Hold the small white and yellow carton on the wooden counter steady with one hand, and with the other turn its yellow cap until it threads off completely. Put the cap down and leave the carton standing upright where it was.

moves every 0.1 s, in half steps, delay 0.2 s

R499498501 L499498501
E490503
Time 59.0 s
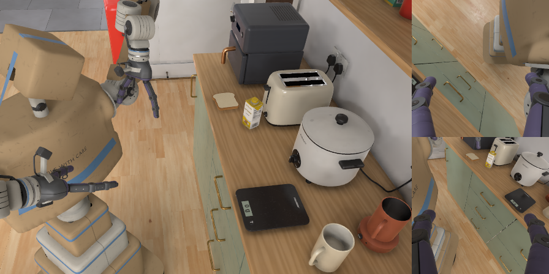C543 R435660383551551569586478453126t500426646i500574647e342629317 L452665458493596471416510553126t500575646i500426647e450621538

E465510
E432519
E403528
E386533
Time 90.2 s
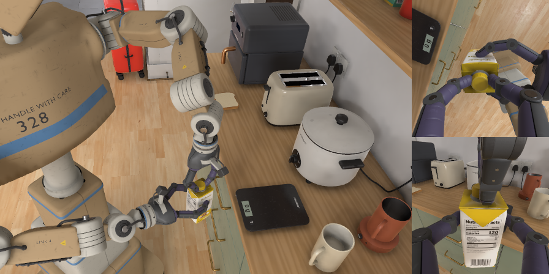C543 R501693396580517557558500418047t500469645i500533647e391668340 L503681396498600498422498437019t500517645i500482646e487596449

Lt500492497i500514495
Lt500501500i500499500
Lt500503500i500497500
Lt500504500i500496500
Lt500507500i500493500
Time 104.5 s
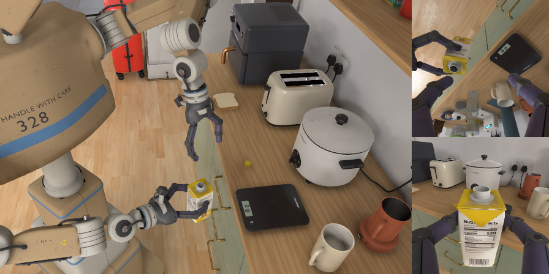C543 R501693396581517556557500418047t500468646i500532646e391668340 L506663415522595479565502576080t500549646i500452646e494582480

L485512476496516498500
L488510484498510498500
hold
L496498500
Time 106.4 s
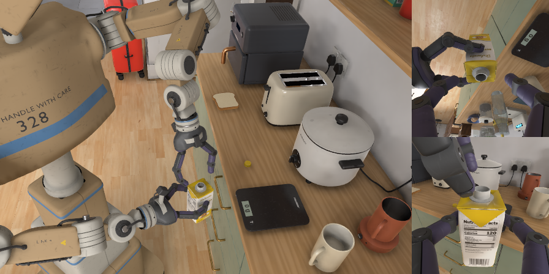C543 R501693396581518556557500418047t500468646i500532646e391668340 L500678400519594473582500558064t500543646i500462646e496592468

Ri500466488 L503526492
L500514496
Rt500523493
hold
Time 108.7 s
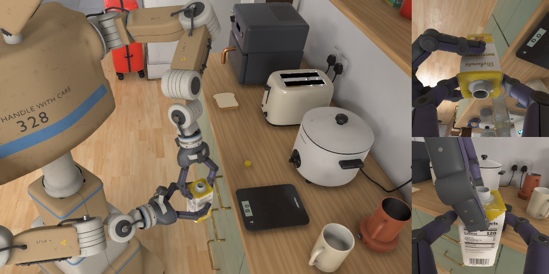C543 R501693396581517556557500418066t500458646i500541647e391668340 L502687397519594472582500558048t500532645i500468646e496597465

R436484460i500502500
R434484458 L496496502
R440486461 L501498512500494500500
R450486466 L507498525498488500500
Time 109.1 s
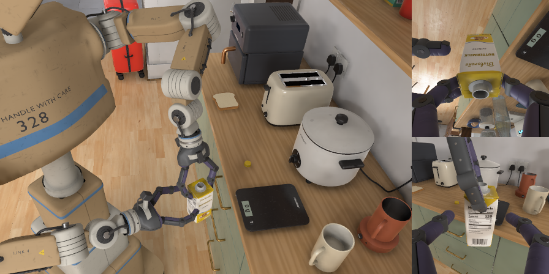C543 R490690389581518556557500418075t500454646i500545647e382669333 L502687397519594472582500558048t500532645i500468646e496597465

R457488473e463486470 L512500536500478500500
R466490480 L517502548500470500500
R481492490 L523504563500466498500
R492496499 L529506576500466500500
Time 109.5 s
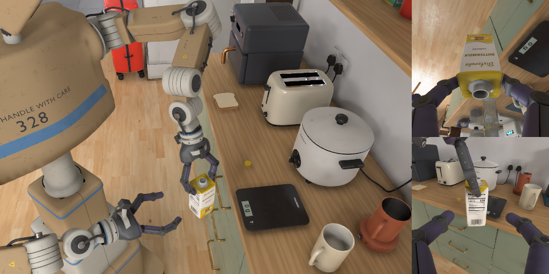C543 R480688381581518556557500418075t500454646i500545647e371667325 L504688403523594475574500568048t500532645i500468646e497597468

L532506584500468500500e512502552
L534508590502470500500e511502560
L534506589500474500500e509506563
L534506589500474500500
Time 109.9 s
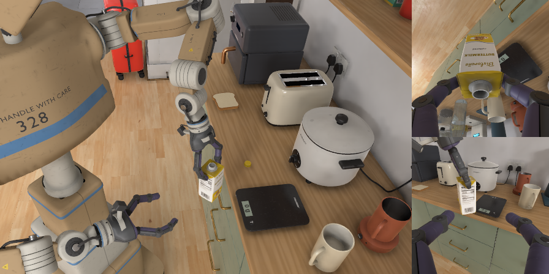C543 R478688380581517556557500418075t500454646i500545647e368667323 L510689418528594480557501582048t500532645i500468646e500598478

L534508589502476500500
L536508591502478500500
L536508591500478500500
L534508587500478498500
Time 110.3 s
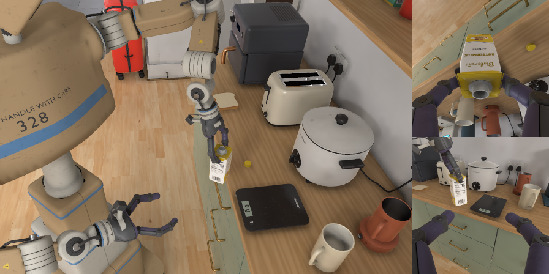C543 R479688381581517556557500418075t500454646i500545647e369667323 L520692440531594487538500593048t500532645i500468646e502600494

L534508589502478498500e490528569
L532508588502480500500e484526571
L532508588500480500500
L534508589500478498500
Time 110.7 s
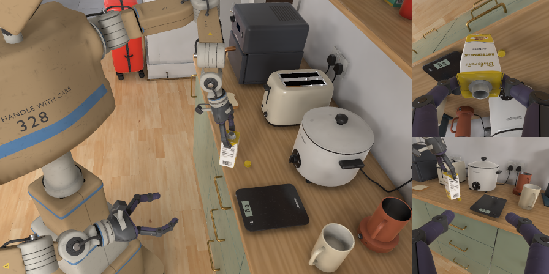C543 R479688381581518556557500418075t500454646i500545647e369666323 L528694460533594492522501598048t500532645i500468646e500605511

L534508589502478498500
L534510587502480500500
L534510587500478500500
L532508586500478498500
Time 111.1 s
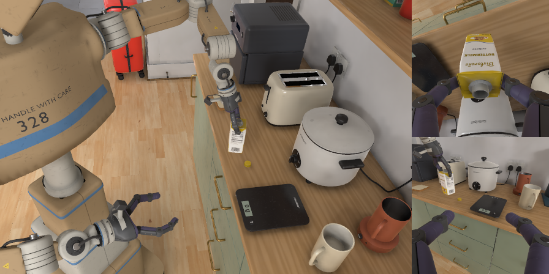C543 R479688381581518556557500418075t500454646i500545647e369667323 L536697480534594498506500600048t500532645i500468646e494610526

L532508586502476498500
L534510587502474498500
L534512585500474498500
L534514587500472498500
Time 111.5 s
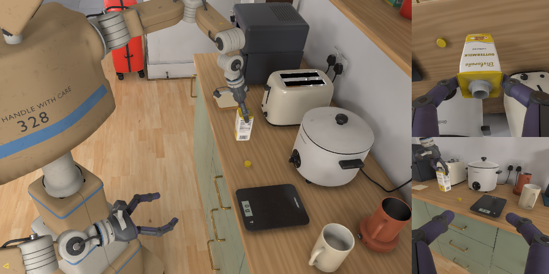C543 R479688381581518556557500418075t500454646i500545647e369667323 L544700500533594504489500599048t500532645i500468646e489615535

L531514580500468498500
L527516576502466498500
L523516561502466498500
L517514544500470498500
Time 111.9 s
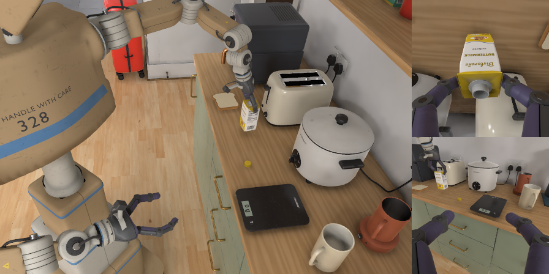C543 R479688381581518556557500418075t500454646i500545647e369667323 L552705519532594511466501594048t500532645i500468646e487617537

L512516532500476498500
L507520523502484500500
L503522512500492500500
L499520506t500483496i500525493
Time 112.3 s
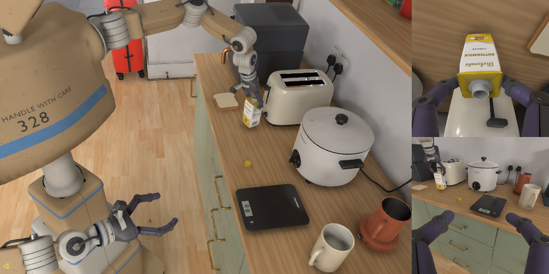C543 R479688381581518556557500418075t500454646i500545647e368667323 L556710529529594518448500585048t500532645i500468646e490618534

L496512502t500494499i500509498
Lt500501500i500499500
Lt500503500i500497500
Lt500505500i500496500
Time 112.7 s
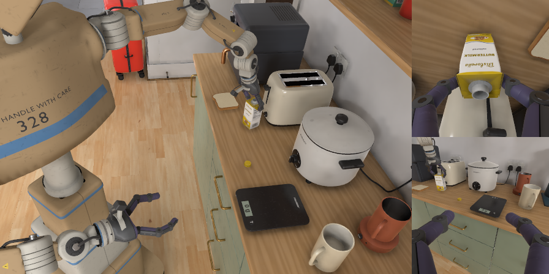C543 R478688381581517556557500418075t500454646i500545647e368667323 L557713530529594518446501584049t500533645i500467646e491620532

Lt500506500i500495500
hold
Lt500502501i500498501
L496490500t500505501i500494501
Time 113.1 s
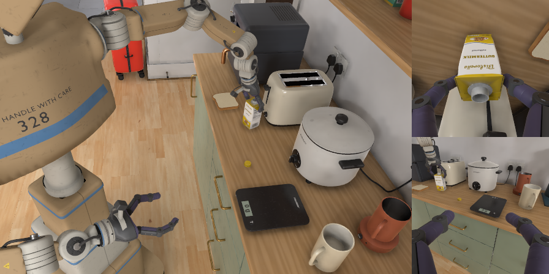C543 R479688381581518556557500418075t500454646i500545647e369667323 L557714530529594518446500584060t500539645i500462646e491620532

L496472500t500508500i500491500
L494450497i500492500
L489430495t500505500
L485422492
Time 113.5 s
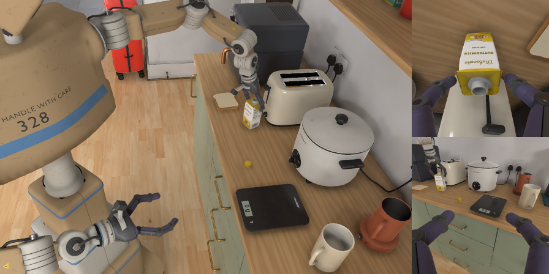C543 R479688381581518556557500418075t500454646i500545647e368667323 L557710530529594518446500584074t500545646i500455647e491620533

L483422490
L481432490
L481444490
L485458490
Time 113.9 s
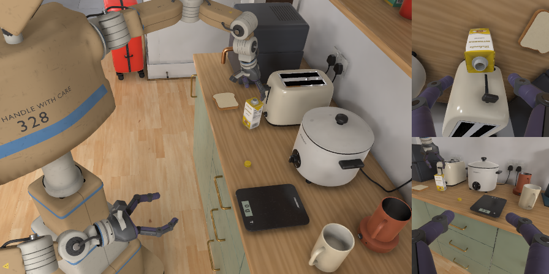C543 R479688381581517556557500418075t500454646i500545647e368667323 L554696528529594518446501584080t500549646i500452647e487616537

L491474495
L494488497
hold
hold
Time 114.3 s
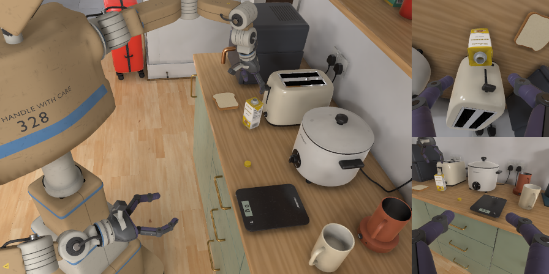C543 R479688381581518556557500418075t500454646i500545647e369667323 L552687527529594518446501584080t500549646i500452647e486615539

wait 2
R496498498 L496496498
L494496497
L494496497
R496498500
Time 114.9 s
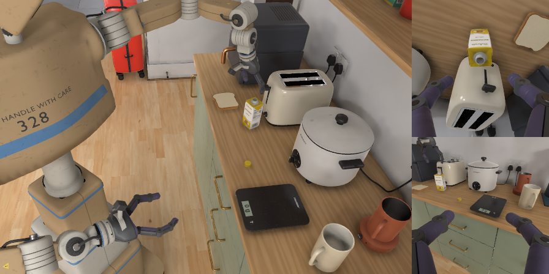C543 R479688381581518556557500418075t500454646i500545647e369667323 L552687527529594518446500584080t500549646i500452647e486614538

hold
hold
hold
hold
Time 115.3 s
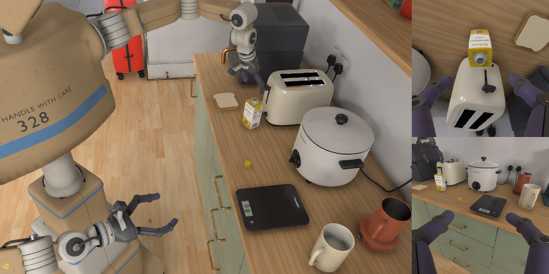C543 R479688381581518556557500418075t500454646i500545647e368667323 L552687526529594518446500584080t500549646i500452647e486614538

hold
hold
hold
hold
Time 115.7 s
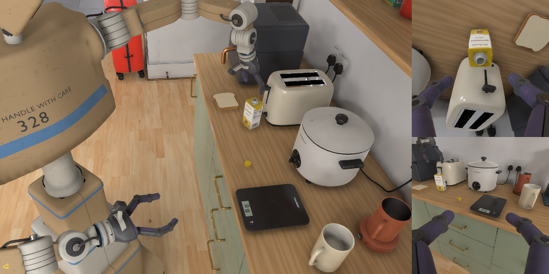C543 R479688380581518556557500418075t500454646i500545647e368667323 L552687526529594518446500584080t500549646i500452647e486614538

done
